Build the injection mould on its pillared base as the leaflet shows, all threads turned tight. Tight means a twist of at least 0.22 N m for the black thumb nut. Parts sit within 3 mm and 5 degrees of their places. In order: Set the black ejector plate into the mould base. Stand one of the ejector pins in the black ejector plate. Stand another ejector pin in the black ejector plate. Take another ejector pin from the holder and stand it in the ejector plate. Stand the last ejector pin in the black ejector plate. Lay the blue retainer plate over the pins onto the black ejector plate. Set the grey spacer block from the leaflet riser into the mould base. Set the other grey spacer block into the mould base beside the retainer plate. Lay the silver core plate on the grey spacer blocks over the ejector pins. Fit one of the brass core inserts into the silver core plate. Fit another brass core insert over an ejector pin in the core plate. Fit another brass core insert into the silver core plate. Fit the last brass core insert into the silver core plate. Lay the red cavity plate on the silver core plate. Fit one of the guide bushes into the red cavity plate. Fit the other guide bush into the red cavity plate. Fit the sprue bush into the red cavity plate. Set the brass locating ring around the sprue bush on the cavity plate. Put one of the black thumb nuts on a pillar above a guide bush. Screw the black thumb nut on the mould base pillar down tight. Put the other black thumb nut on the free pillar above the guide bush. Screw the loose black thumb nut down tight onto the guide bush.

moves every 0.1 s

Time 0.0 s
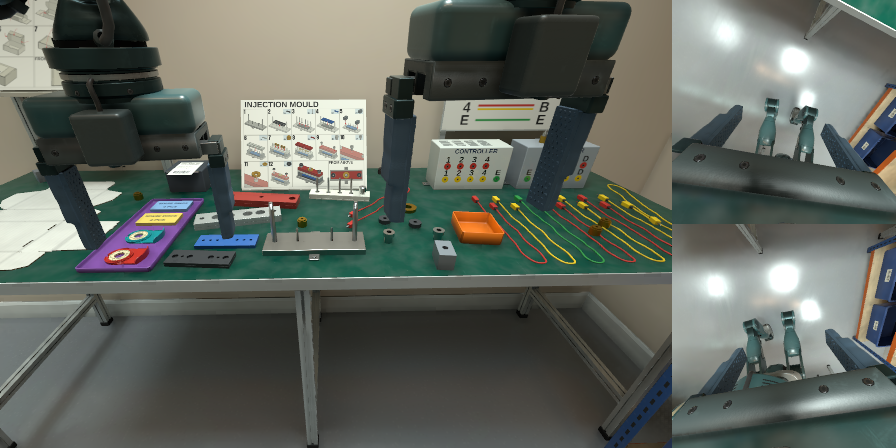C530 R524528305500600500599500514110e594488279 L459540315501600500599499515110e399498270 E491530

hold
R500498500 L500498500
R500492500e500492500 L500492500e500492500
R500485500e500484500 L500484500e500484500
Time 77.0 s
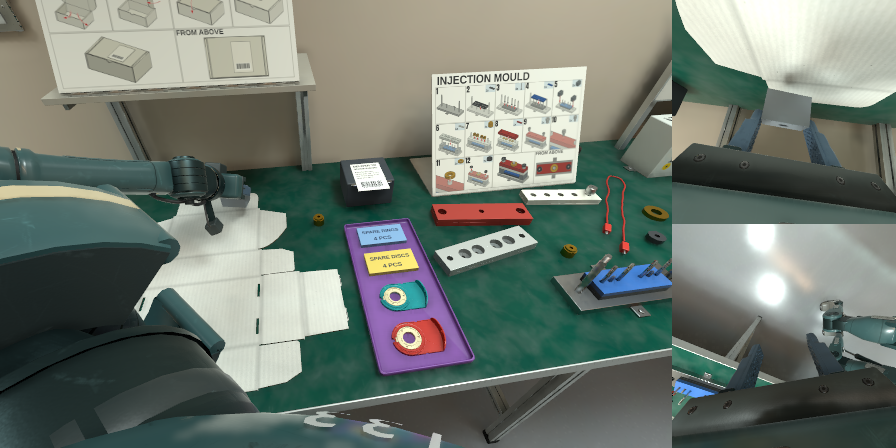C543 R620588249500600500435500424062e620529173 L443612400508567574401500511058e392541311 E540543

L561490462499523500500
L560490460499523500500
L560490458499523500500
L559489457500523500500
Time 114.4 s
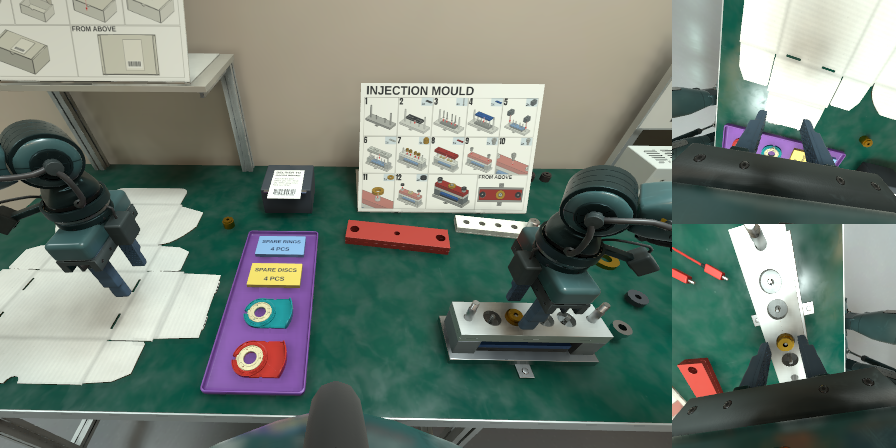C543 R570606317500600501497501400038e626535269 L421599329502600500492500600044e374527270 E500543

R524474512 L512509550501475495500
R525478513499500500500 L514510557502470494500e524500536
R520485509 L515511560504468493500e527501536
R510493505 L514511561505467493500
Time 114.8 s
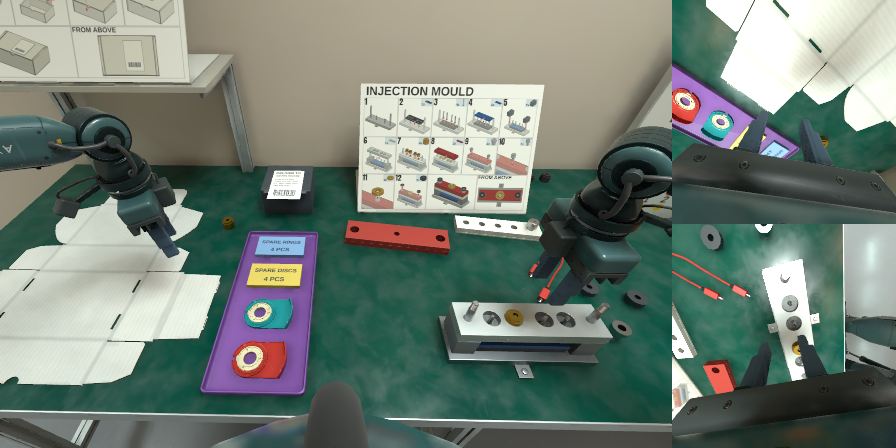C543 R579598322500600500497500400038e627532265 L427604353510599505451501587044e384528286 E500543

L513512561506466494500
R500500500 L513513562506467495500
L513515561506470495500
L512517557505479497500
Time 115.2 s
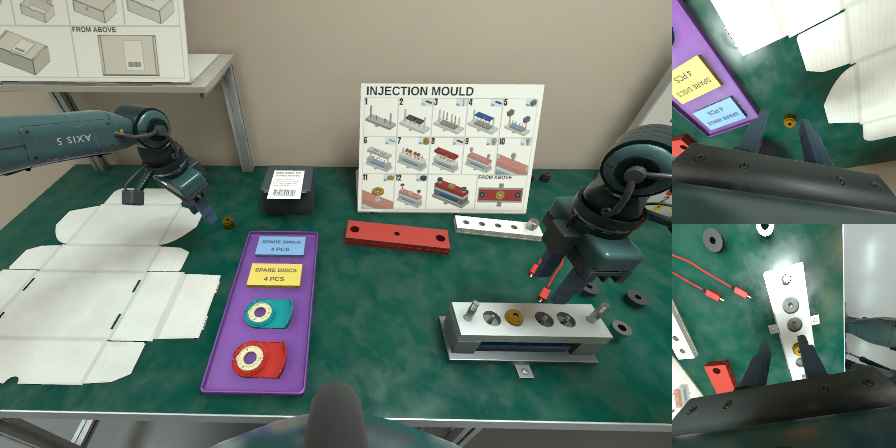C543 R579598322500600500497500400038e627532265 L432609375513598515421501561044e398534299 E500543

L510519550504487499500
L507520534503494500500
L504519518
R500500500 L501512508
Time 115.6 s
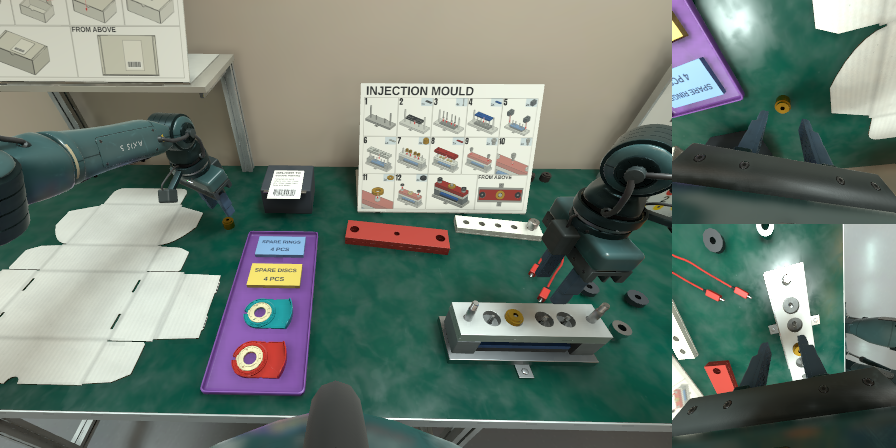C543 R579598322500600500497500400038e627532265 L436617389513597520414501551044e414543307 E500543

hold
hold
hold
hold
hold
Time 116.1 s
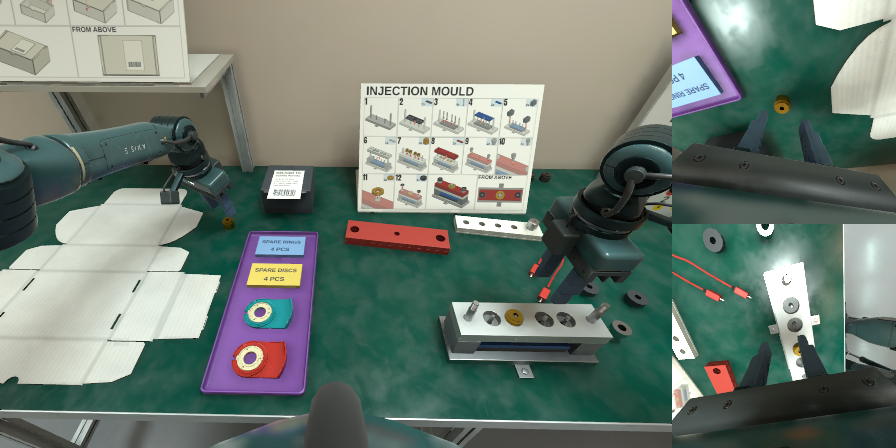C543 R580598322500600500497500400038e627532265 L436618390512597520414500551044e416545308 E500543

L502509501
L504518502
L505522501
L502518501
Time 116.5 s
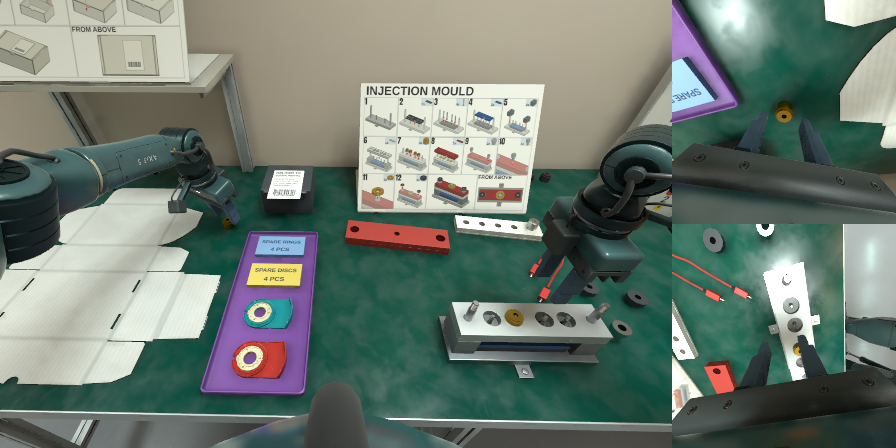C543 R580598322500600500497500400038e627532265 L437625391512597520414500551044e419549309 E500543

L500511500
hold
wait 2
L500499500500500500460
L500500500500500500460
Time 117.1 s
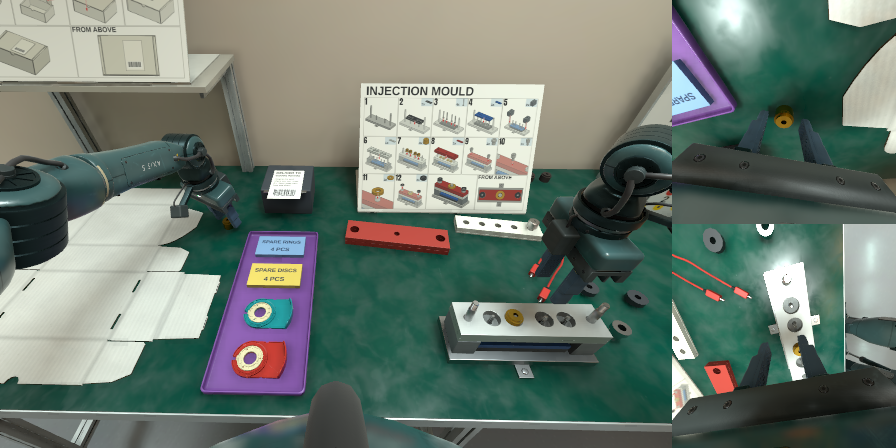C543 R580598322500600500497500400038e627532265 L437627391512597520414500551043e420550309 E500543

L500500500500500500460
L500500500500500500467
hold
hold
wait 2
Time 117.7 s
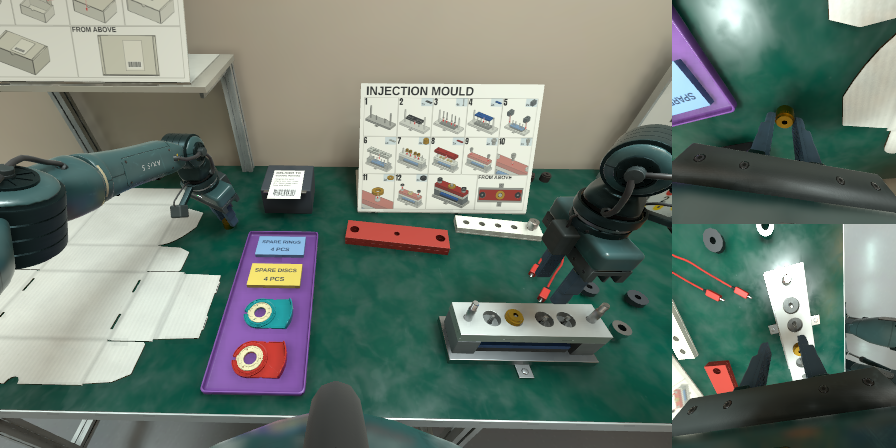C543 R580598322500600500497500400038e627532265 L437627391512597520414500551025e420550309 E500543

R500489500 L500489500500501500500
R500478501 L501477498500504500500
R500473501 L502465491500512500500
R500477500 L503460481499519500500
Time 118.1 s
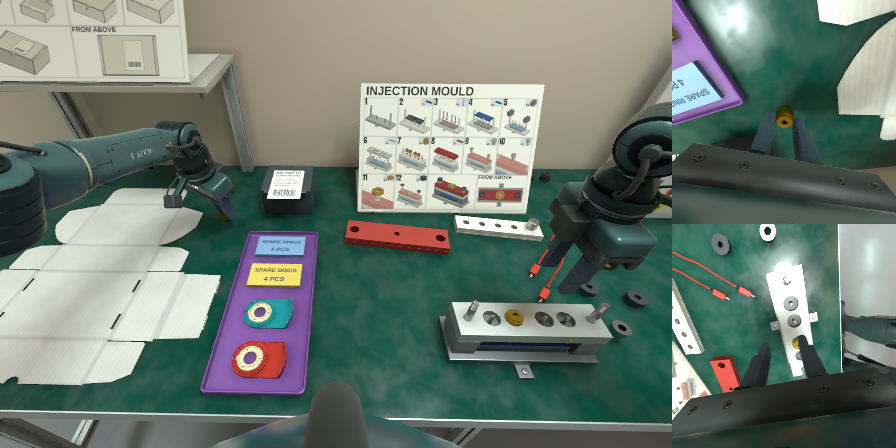C543 R580591322500600500497500400038e628530264 L438619389514597520418500558025e415545308 E500543

R500486500e500496499 L504461470499523500500e463468484
L506467460499526499500e462470480
L507474453499528499500e463479478
L507479451499528500500e467485477
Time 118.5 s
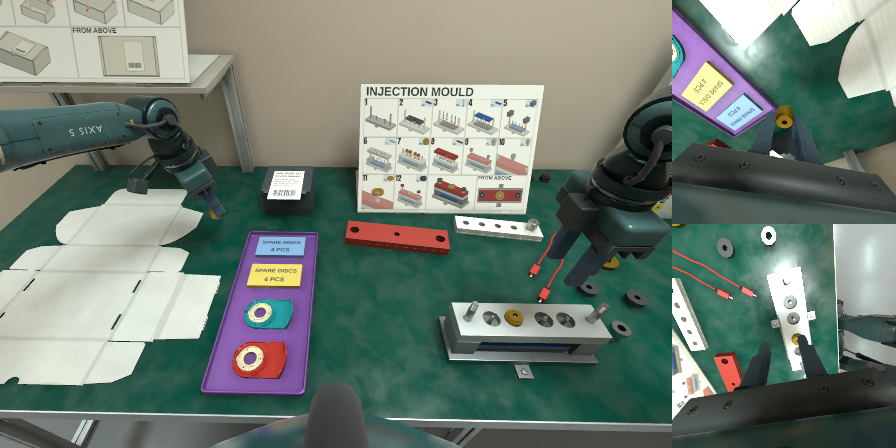C543 R580588322500600500497500400038e628529264 L440605374520597514444500583025e399533300 E500543

L507483449499528500500e470488476
L508485448499528500500
L507486447499526500500
L507488450499524500500
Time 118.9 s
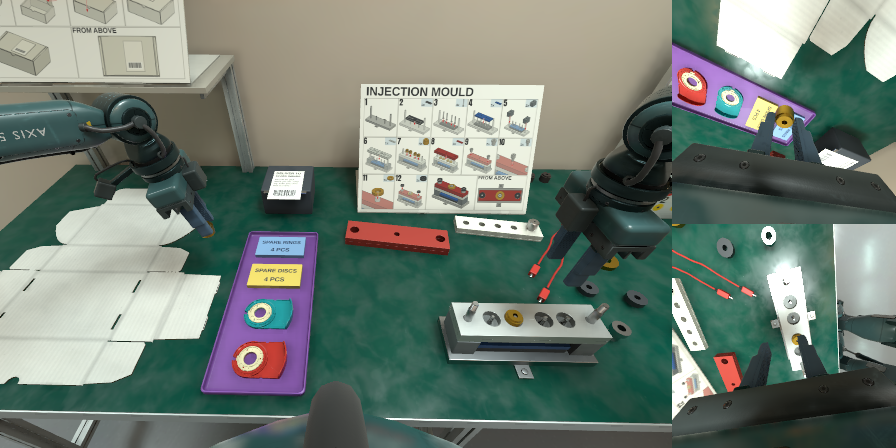C543 R580588322500600500497500400038e628529264 L442598353523597506480499598025e387529290 E500543

L505491460499518499500
L504494472499512499500
L502496485499506500500
hold
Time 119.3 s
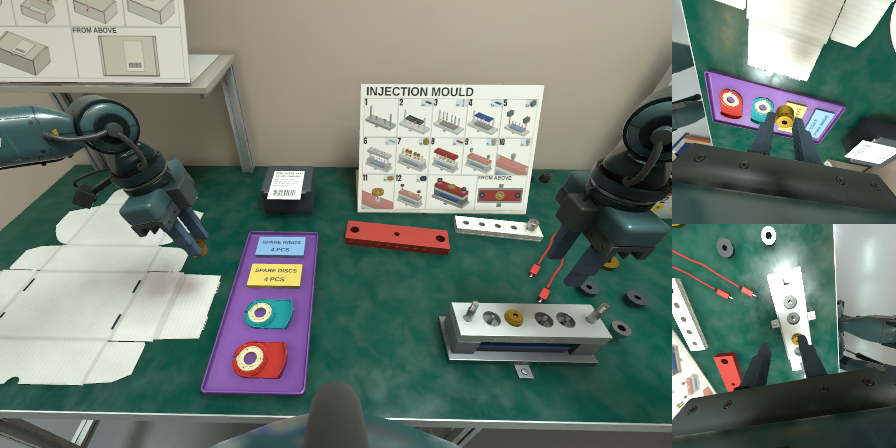C543 R580588322500600500497500400038e628529264 L444595340524597501499499600025e382529284 E500543

hold
hold
hold
B499497500
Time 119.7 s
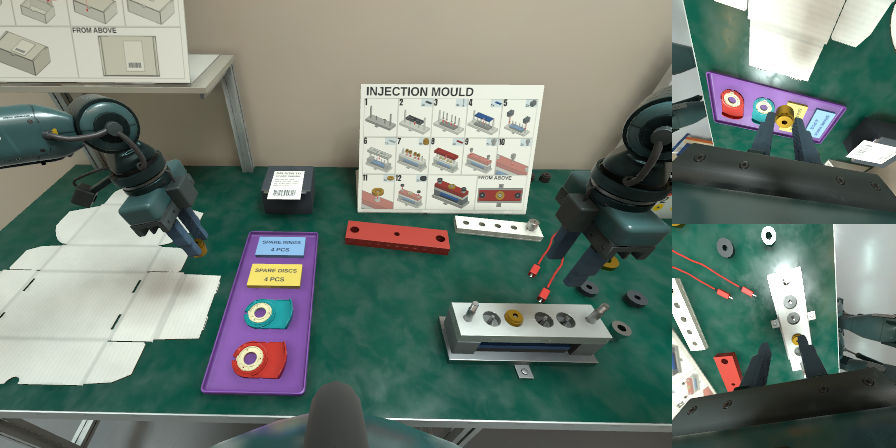C543 R580588322500600500497500400038e628529264 L444595340524597500499500600025e382528284 E500543

B498492500
L501500499 B497487500
B496483500
B496479500
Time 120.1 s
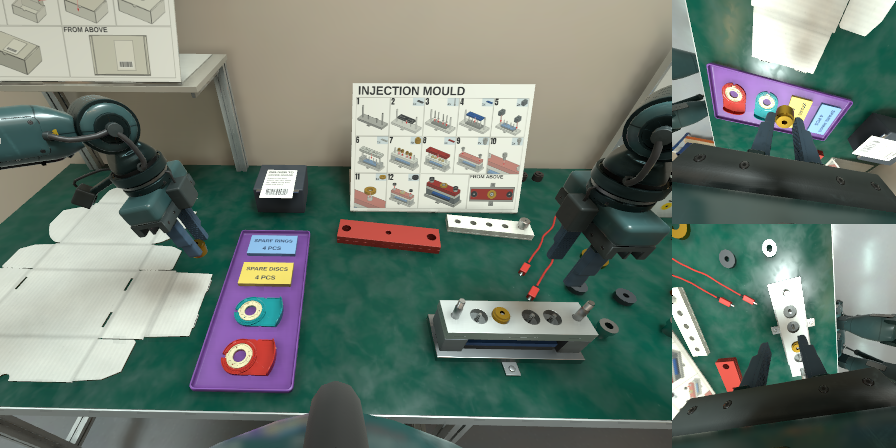C543 R580588322500600500497500400038e627529264 L444595340524597500499500600025e381529284 E500543

B495475499
B494472499
B493469500
L500499500 B493466500
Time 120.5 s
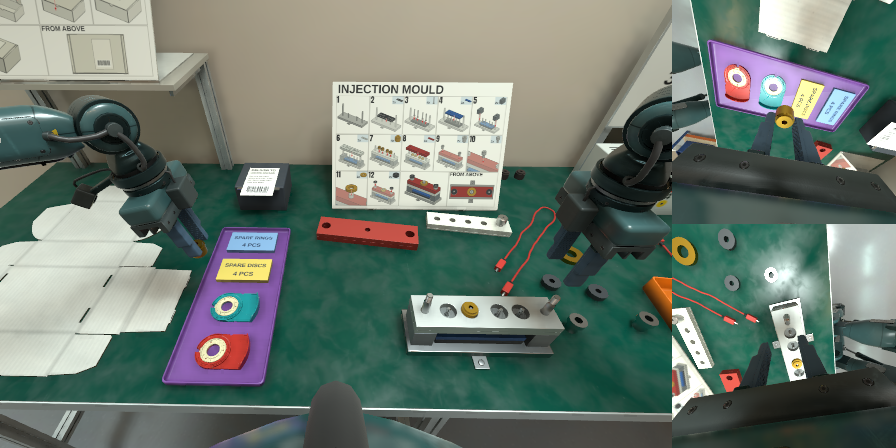C543 R580588322500600500497500400038e628529264 L444595340524597500499500600025e382529284 E500543

B492464500
B492463499
B492462500
B492461500
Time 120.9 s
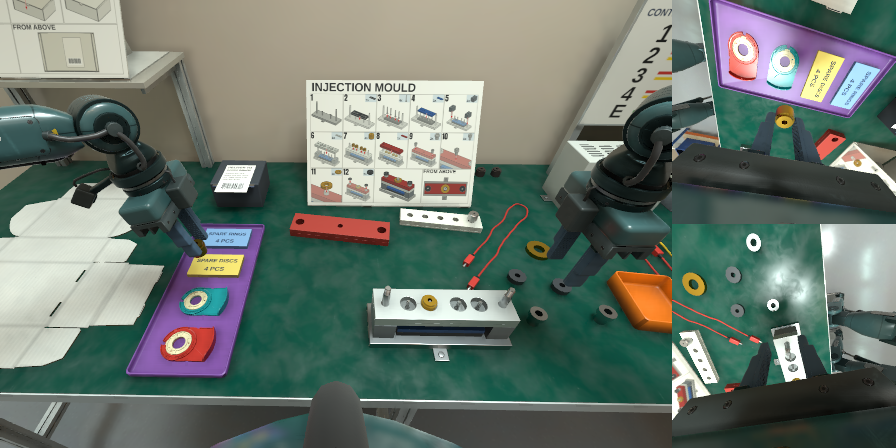C543 R580588322500600500497500400038e626529264 L444595340524597500499500600025e380528285 E500543

B491460500
B491460499
B492461499
B492463500
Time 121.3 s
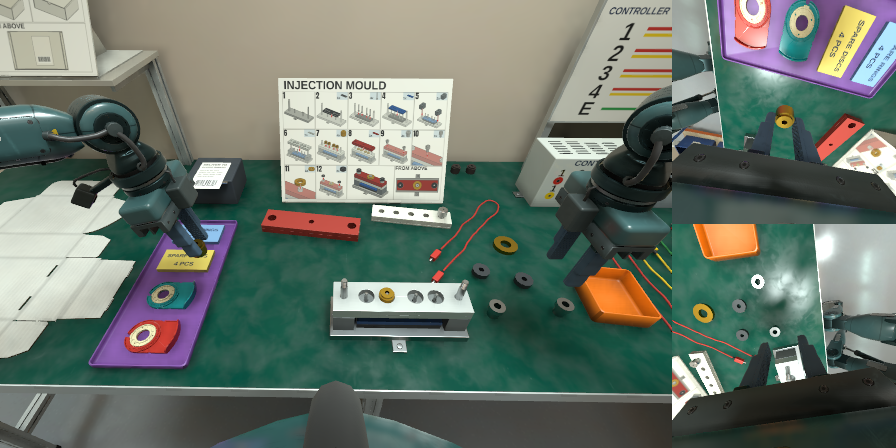C543 R580588322500600500497500400038e627529264 L444595340524597501499500600025e382529284 E500543

B492465500
B493467500
B494469499
B494472500
